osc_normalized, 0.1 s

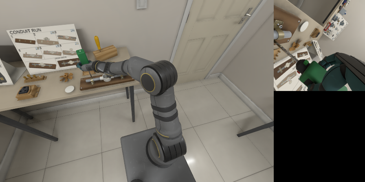R 603 301 167, 96 23 -18, -23 97 1, 36, tips 12 15 104, 20 64 105, 5 64 104. Base. Head -16 53. Camera 11 139 577, 58 -16 -80, -27 -96 0

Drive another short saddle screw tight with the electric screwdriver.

[0.001, -0.003, 0.013, 0.000, 0.000, 0.000, 0.46, 0.000, 0.000, 0.000, 0.000, 0.000, 0.000, 0.000, 0.000, 0.000, 0.000, 0.000, 0.000, 0.000, 0.000]
